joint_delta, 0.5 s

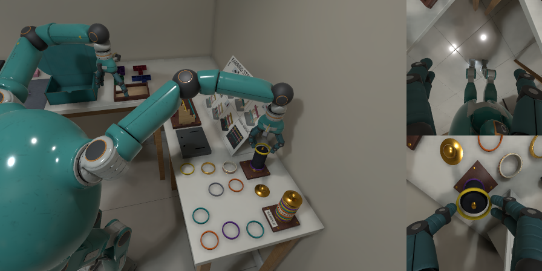R joints 141 42 110 66 63 88 15, 484 -604 138, 0 0 -100, -1 100 0, 55, tips 0 -37 146, 12 34 147, -12 35 146. L joints 135 60 -71 107 -66 99 -9, 439 80 190, 0 0 -100, 0 -100 0, 126, tips 0 75 145, 12 -74 147, -12 -74 147. Torso joints 342. Base. Camera -178 -640 758, 67 29 -69, 45 -89 6

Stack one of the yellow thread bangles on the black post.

R441483552547545435472497t500502500i500497500 B500500500
